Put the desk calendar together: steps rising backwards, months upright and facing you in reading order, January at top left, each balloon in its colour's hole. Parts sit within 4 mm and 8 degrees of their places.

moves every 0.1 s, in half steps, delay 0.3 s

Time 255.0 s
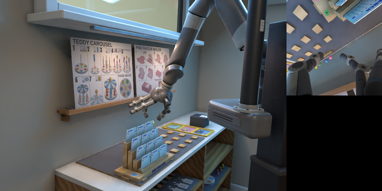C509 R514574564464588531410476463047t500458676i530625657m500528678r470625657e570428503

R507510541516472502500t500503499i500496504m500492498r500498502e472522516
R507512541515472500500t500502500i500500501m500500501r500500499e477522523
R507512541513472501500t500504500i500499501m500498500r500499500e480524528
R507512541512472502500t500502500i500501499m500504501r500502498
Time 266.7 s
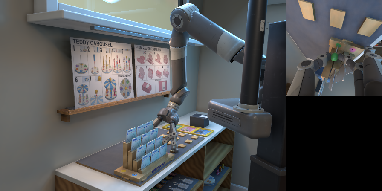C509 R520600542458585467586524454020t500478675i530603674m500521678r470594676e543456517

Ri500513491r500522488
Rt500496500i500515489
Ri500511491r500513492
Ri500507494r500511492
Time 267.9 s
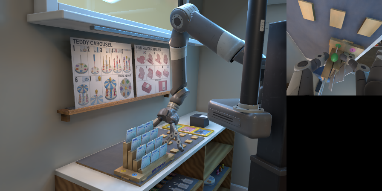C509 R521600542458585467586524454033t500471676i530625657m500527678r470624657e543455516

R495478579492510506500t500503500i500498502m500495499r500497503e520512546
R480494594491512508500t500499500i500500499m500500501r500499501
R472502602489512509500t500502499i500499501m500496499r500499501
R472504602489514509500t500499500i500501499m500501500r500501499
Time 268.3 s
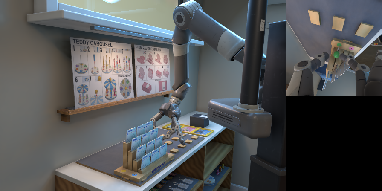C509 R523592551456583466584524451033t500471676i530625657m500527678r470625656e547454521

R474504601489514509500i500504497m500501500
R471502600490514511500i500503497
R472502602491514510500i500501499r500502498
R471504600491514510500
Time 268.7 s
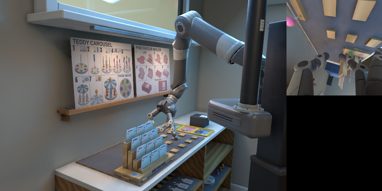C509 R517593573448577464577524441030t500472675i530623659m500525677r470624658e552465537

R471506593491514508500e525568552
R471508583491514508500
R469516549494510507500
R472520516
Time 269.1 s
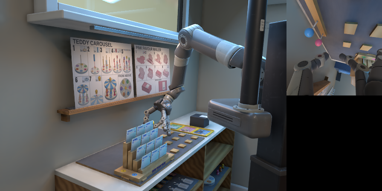C509 R510593596439571463569524432032t500471675i530625657m500526678r470623659e559479551

R480514500501504502500
R492506497
hold
R500500500
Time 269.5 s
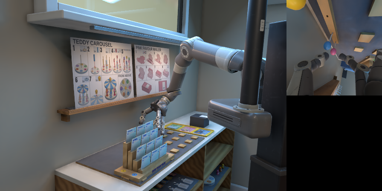C509 R504596605435567464565523427032t500471675i530625657m500526678r470623659e560487555

hold
hold
hold
R494502492503510497500
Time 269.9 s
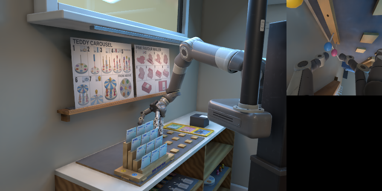C509 R504597604435567465564523427032t500471675i530625657m500526678r470623659e560487554

R487506486505520491500
R484512483506522489500
R484514487506520489500
R488514492504512494500
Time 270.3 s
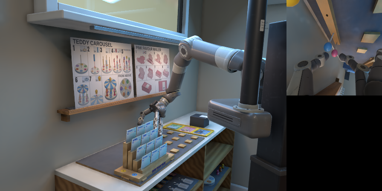C509 R502598603434569471559523422032t500471675i530625657m500526678r470623659e557483551

R491508495501506497500
R497506499
R498502501
hold
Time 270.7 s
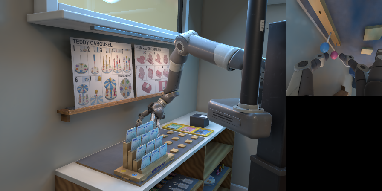C509 R500601601435573479552522417032t500471675i530625657m500526678r470623659e552480546

hold
Rt500503500m500496500r500502498
Rt500510500m500490500
Rt500502500i500499501m500496499r500501499
Rt500501500i500500499m500498500r500503498
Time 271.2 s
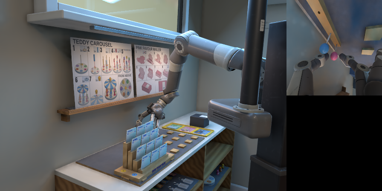C509 R499601601435574479552522417031t500472675i530625657m500526678r470623659e552480546

Rt500501500i500499500m500497499
Rt500506498i500496503m500491497r500499500
Rt500510497i500494505m500485495r500492506
Rt500510497i500493506m500485495
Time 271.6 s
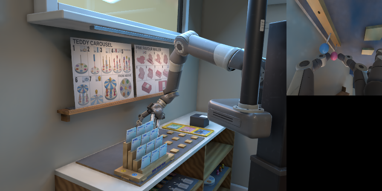C509 R499601601435574479552522417022t500475675i530623658m500520678r470623658e552480546

Ri500492506r500492506
Ri500492506r500492505
Ri500492505r500492505
Ri500492505r500492505
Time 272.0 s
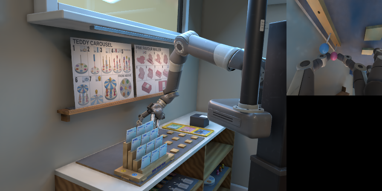C509 R499601601435574479552522417017t500477675i530616664m500518677r470615664e552480546

Ri500492505r500493504
Ri500492505r500493504
R496496500499500494500i500492504r500493504
R492492501499500487500i500491504r500494503
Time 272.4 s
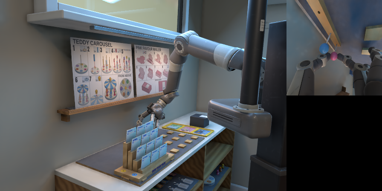C509 R499601601435574479552522417017t500477675i530606670m500518677r470606670e552480546

R492488501499500487500i500493503r500494503
R496486500498500490500r500495503
R498482501
R500478500
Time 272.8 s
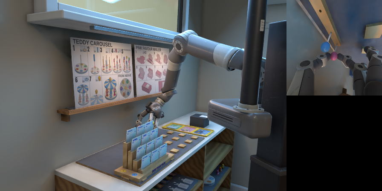C509 R498600601441578479553518417017t500477675i530596675m500518677r470598674e550479544

R500480500
R500484500
R500492500
hold
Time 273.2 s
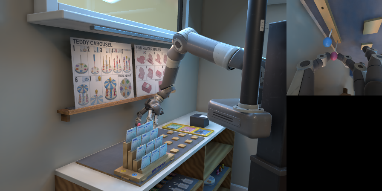C509 R498595602442579478553516417017t500477675i530595676m500518677r470595676e550477542

hold
R511492491
R525484478
R538480457
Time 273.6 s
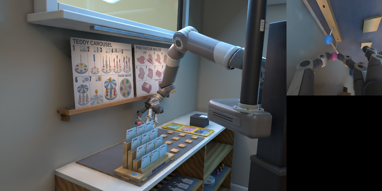C509 R498594602442579478553516417017t500477675i530595676m500518677r470595676e550476542

R548482440
R556482428501498497500
R558484422
R555488417e504450459
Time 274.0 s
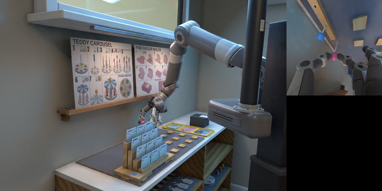C509 R506591593442579479553517417017t500477675i530595676m500518677r470595676e551467538

R552492414501500497500
R547496412
R546498410502498499500
R546500410
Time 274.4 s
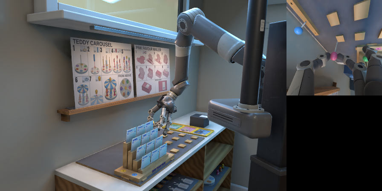C509 R518588575443580480553518417017t500477675i530595676m500518677r470595676e553455528

R543500409501500497500e504468463
R543500409e504472463
R540504411501498497500e506476469
R524516415e496488476
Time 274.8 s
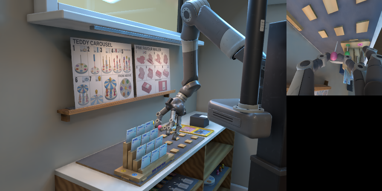C509 R528588555443580482553519417017t500477675i530595676m500518677r470595676e555446520

R505526426502500499500e483504481
R496534451501500497500e476516495
R499532477e477522508
R499520494
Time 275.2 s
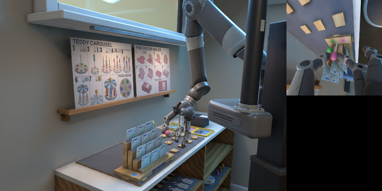C509 R533591536444581483554520418017t500477675i530595676m500518677r470595676e554444515

hold
R500500500
hold
hold
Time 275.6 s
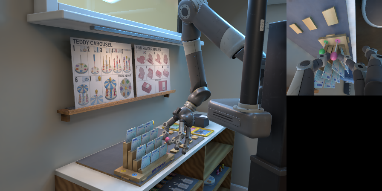C509 R533595533445582483554519418017t500477675i530595676m500518677r470595676e551447516

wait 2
R500502500
R500504500
R497504499
R497504499
R497504499
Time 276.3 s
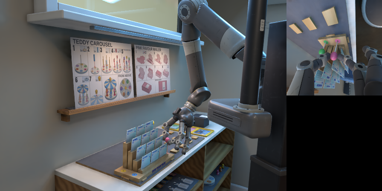C509 R533596533445582483554519418017t500477675i530595676m500518677r470595676e550447516

R499504498
R499504498
R499502498
R497502499
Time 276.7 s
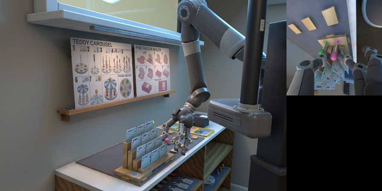C509 R532597533445582483554519418017t500477675i530595676m500518677r470595676e550448516

hold
R500502500
hold
hold
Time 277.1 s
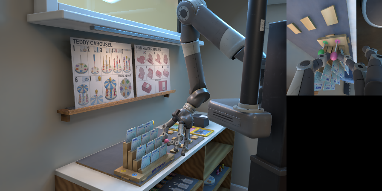C509 R532597533445582483554519418017t500477675i530595676m500518677r470595676e549448516

hold
R502504499501500502500
R503508501500500504500
R501510502
R501512502
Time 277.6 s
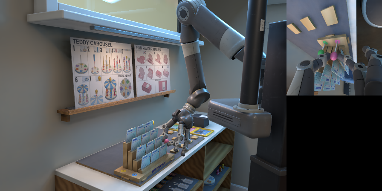C509 R532598533445582483554519418017t500477675i530595676m500518677r470595676e549449517

hold
R499504498t500507498m500489496
Rt500502499m500496499
Rt500499500m500501500
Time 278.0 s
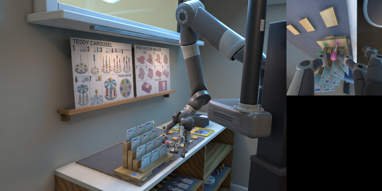C509 R532600533443581483554520418017t500477675i530595676m500518677r470595676e548452520

Rt500498500m500502500
Rt500497500m500503500
Rt500496500m500504500
Rt500495500i500513493m500506500r500515492
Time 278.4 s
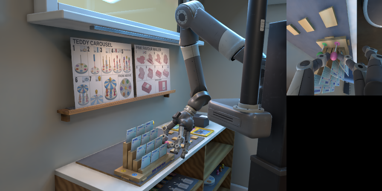C509 R532600533443581483554520418020t500476675i530595676m500519678r470595676e548452520

Rt500497500i500520489m500506500r500520489
Rr500519488
Rt500499500i500516489r500514489
Ri500511492r500511491
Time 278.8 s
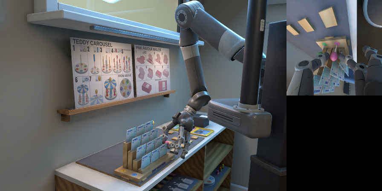C509 R532600533443581483554520418030t500472675i530601672m500524678r470603672e548452520

Ri500509493
hold
Rr500502498
Ri500501499
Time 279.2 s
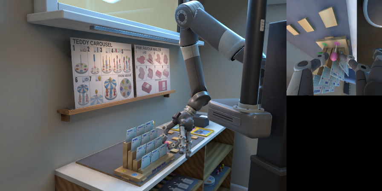C509 R532600533443581483554520418034t500471675i530621660m500527678r470622659e548452520

R503498501
R511486504
R519474509
R525464526501502502500
R522464550502506499500
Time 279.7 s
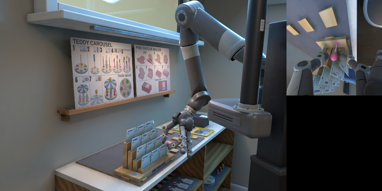C509 R533600533443581483554520418034t500470675i530624657m500527678r470624657e549451519

R507476576502512499500t500502499i500499501m500496499r500499502
R492490593502516499500t500501500i500501500m500499500r500500501e506506515
R487500601503518497500t500502500i500499501m500496500r500499501
R486500604506518498500t500506499i500495504m500492498r500495504
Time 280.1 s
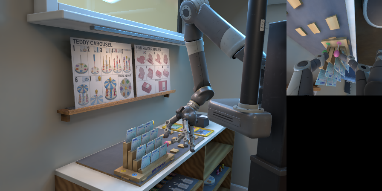C509 R537592541443581485551521416034t500471675i530624657m500527678r470625657e555446520

R486498604506518498500t500499501i500500499m500501501r500501499
R488498603504518498500t500498501i500504496
R486498602504518498500i500503497r500508493e496522521
R486498604506520498500i500503497r500505496e494524520
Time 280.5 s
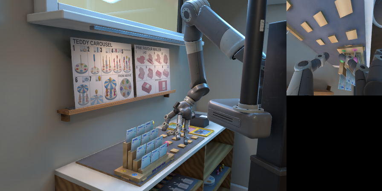C509 R534592564443582495540522411024t500474675i530619662m500521677r470619662e555449525

R486498602506518498500m500501500r500502498e494524520
R487496601506518499500i500507494e495526524
R488498603506518499500e495528524
R488498603506520498500
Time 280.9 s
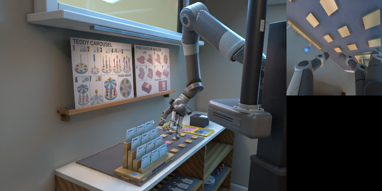C509 R531591587444583504528524407031t500471676i530617663m500526678r470625657e555454530

R486498604506520498500
R486498602504518498500i500502498
R485502596504516498500
R484508588506516498500
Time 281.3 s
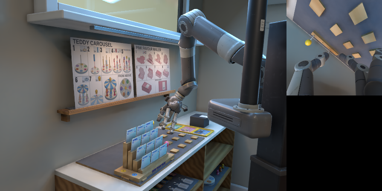C509 R528591610447583514515526405032t500471676i530623658m500526678r470625657e554461536

R482516558i500503497
R482522530503504501500i500503497
R490518511
hold
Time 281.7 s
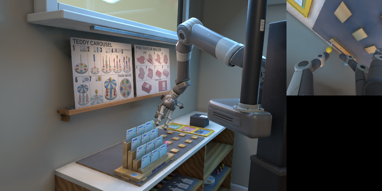C509 R525592631450584522505528404032t500471676i530622659m500526678r470625657e553470542

hold
R499500498
hold
R500500500
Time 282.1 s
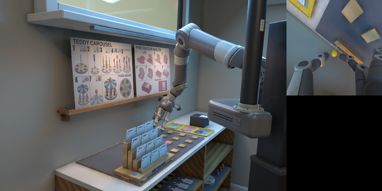C509 R523595633450583523503529404032t500471676i530622659m500526678r470625657e553472543

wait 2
R494506501503502497500
R485512500505500496500
R483518501505500496500e478518490
R486520504505500496500
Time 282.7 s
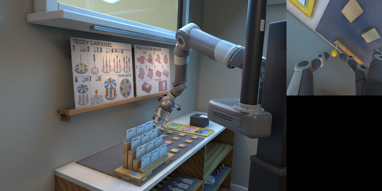C509 R523595633450583524503529404032t500471676i530622659m500526678r470625657e552473542

R489516505503500497500
R493510505
R496508502
hold
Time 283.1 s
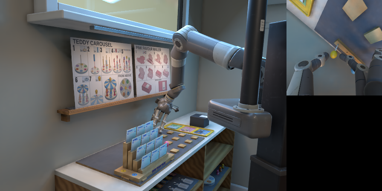C509 R519599634453584526504532405032t500471676i530622659m500526678r470625657e548477541

hold
hold
Rt500505500i500503498m500495500
hold
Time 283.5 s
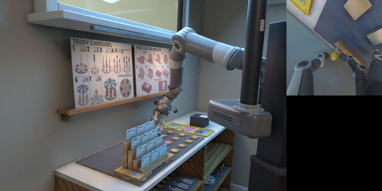C509 R519601634453584526504532405032t500471676i530622659m500526678r470625657e548478541

Rt500505500m500495500
Rt500505500m500494500
Rt500505500m500495500
Rt500502499m500497499
Rt500505498i500495504m500491496r500495504
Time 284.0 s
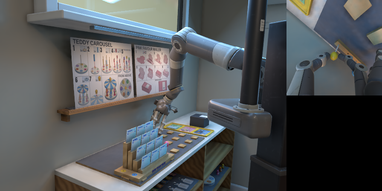C509 R519601634453584527504532405022t500476676i530624657m500521678r470625657e548478541

Rt500509496i500493506m500485493r500493506
Rt500510496i500492506m500484494r500493506
Rt500511496i500492506r500492506
Ri500492506r500492506
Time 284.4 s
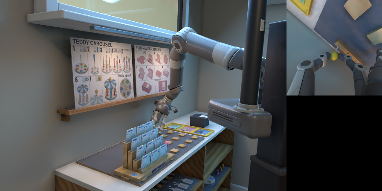C509 R519601634453584526504532405018t500478676i530622659m500519678r470622659e548478541

Rt500510497i500492505r500492506
Ri500492505r500492505
R503498501500500504500i500492505m500484494r500492505
R508496503498500512500i500492505r500493504
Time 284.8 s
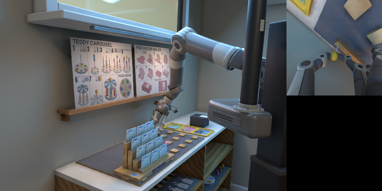C509 R519601634453584526504532405017t500479675i530612666m500519678r470613667e548478541

R512494503498500516500i500492504r500493504
R512490502497500514500i500491504r500494503
R507484501498500510500
R503480501i500496502r500497501
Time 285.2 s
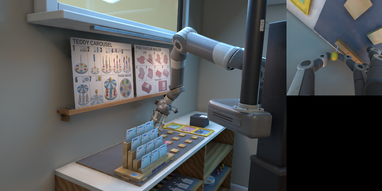C509 R520600635449582526503532405017t500479675i530602672m500519678r470604672e552477544

R502478499r500496501
R500480500
R500488500
R500496500
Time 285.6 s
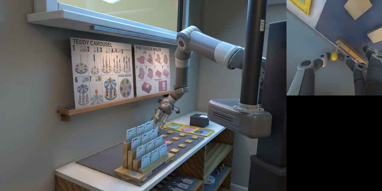C509 R521596635444579525501531405017t500479676i530595676m500519678r470598675e555474545

hold
hold
R506490484500502500500
R509482466499508498500
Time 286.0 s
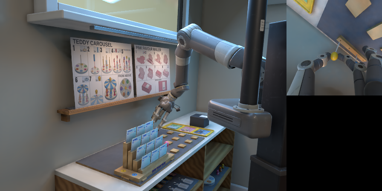C509 R521594635444579525501531405017t500479676i530594676m500519678r470595676e555473545

R495478439498518496500
R474482415498526494500
R463484400497532493500
R463484394496534491500e457446390
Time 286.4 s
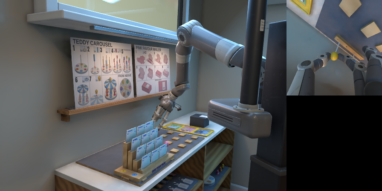C509 R521591627447580528494530405017t500479676i530594676m500519678r470595676e553466538

R463484394496534491500
R463484394498534490500
R463484394498536490500
R463484394496536491500
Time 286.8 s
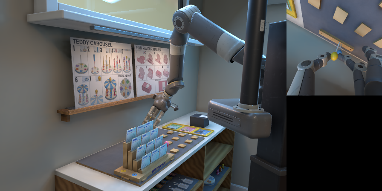C509 R514587605459583538473529408017t500479675i530594676m500519678r470595676e544454516

R461486395497536493500
R460490398499536494500
R459494396501536493500
R458496398502538495500
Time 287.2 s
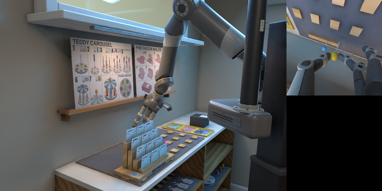C509 R506584582476586546450529418017t500479675i530594676m500519678r470595676e544445496

R460498402505538496500
R460498402506536498500
R458500403506536498500
R459502406506538498500
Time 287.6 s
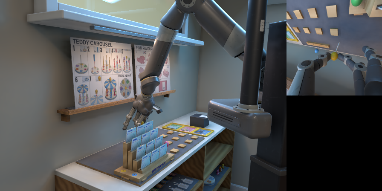C509 R498583560493585552431533436017t500479675i530594676m500519678r470595676e542443483

R462502408506538498500
R461500406506536498500
R459500406506538498500
R457500405506538498500
